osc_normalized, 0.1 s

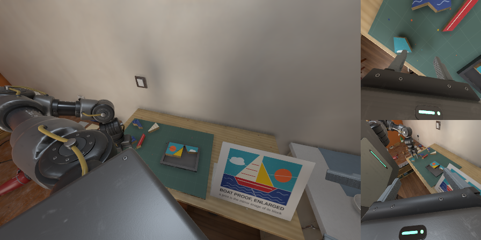R 324 -60 1398, -9 91 -41, 100 9 0, 110. L 170 564 1030, 3 9 -100, 86 -50 -2, 69. Base. Camera 107 61 1633, 51 54 -67, 73 -69 0

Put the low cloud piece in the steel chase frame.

[0.000, 0.000, 0.000, 0.000, 0.000, 0.000, -1.00, -0.075, 0.047, -0.026, -0.032, 0.007, 0.124, -0.25, 0.000, 0.000, 0.000]
